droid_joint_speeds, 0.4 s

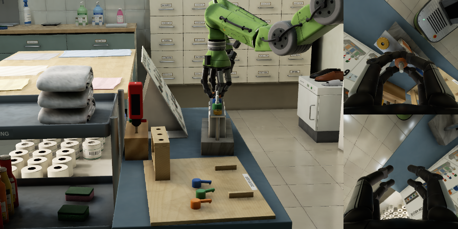R joints 34 -1 42 74 115 153 31, 433 -437 169, 0 0 -100, 63 78 0, 30, tips 19 -23 146, 18 23 147, -18 23 147, -18 -23 147. L joints -47 31 13 60 132 131 134, 446 -198 150, 0 0 -100, -70 71 0, 0, tips 20 6 145, 18 -6 145, -18 -7 145, -18 8 145. Torso joints 795. Base. Camera 433 1471 519, 9 -96 -26, -100 -9 -1

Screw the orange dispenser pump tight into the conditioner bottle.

[0.00, 0.00, 0.00, 0.00, 0.00, 0.00, 0.00, 0.76, 0.000, 0.000, 0.000, 0.000, 0.000, 0.000, 0.000, 0.000, 0.000, 0.000, 0.000, 0.000, 0.01, -0.08, 0.19, -0.15, 0.05, -0.07, -2.05, 1.00, 0.000, 0.000, 0.000, 0.000, 0.000, 0.000, 0.000, 0.000, 0.000, 0.000, 0.000, 0.000, 0.000, 0.000, 0.000, 0.000]
